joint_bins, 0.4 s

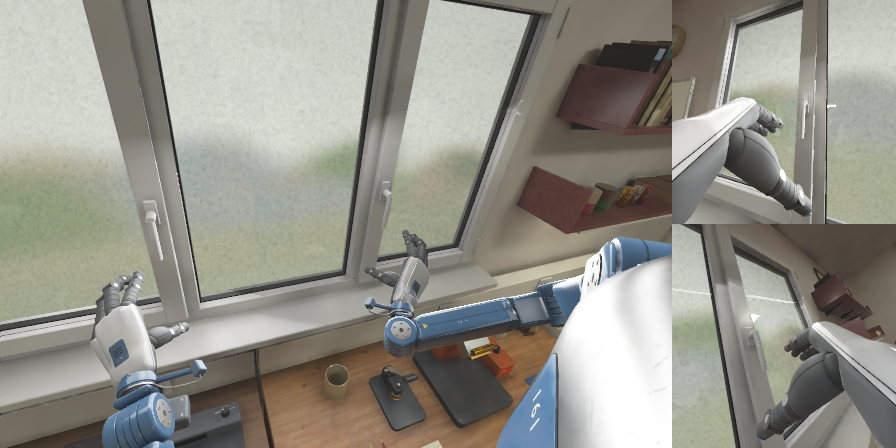R joints -12 53 -29 120 -67 -112 145, 516 -585 1402, 75 -65 -15, -40 -62 67, 136, tips 21 -16 175, 30 149 177, 5 149 178, -18 150 173, -40 147 146. L joints 21 9 -28 89 -142 5 -163, 867 -51 1401, 57 -74 -36, -68 -17 -72, 136, tips 21 16 175, 30 -146 178, 5 -149 178, -17 -150 172, -40 -147 146. Torso joints 850. Camera 274 216 1984, 41 -75 -52, -84 -53 9

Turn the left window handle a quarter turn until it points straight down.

128 128 128 129 128 127 128 254 128 128 128 128 128 128 128 128 128 128 128 128 128 128 128 128 128 128 129 128 128 128 255 128 128 128 128 128 128 128 128 128 128 128 128 128 128 128 128
